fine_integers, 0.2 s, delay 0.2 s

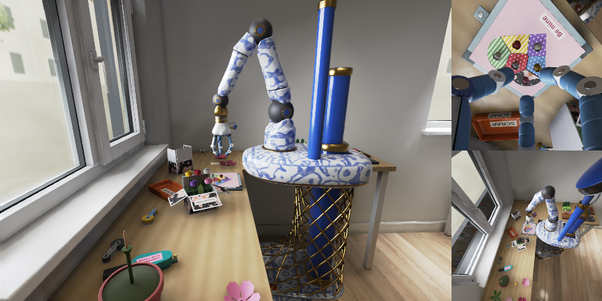R 333 -12 154, 0 0 -100, -33 94 0, 33, tips 0 -24 147, 21 13 147, -21 12 146. Base. Camera 176 1044 445, 13 -96 -26, -99 -13 -2
33341,-1166,15373,5312,-30948,1,3298,0,-2437,14677,2084,1257,14684,-2144,1239,14634,0,0,0

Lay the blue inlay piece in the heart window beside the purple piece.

done
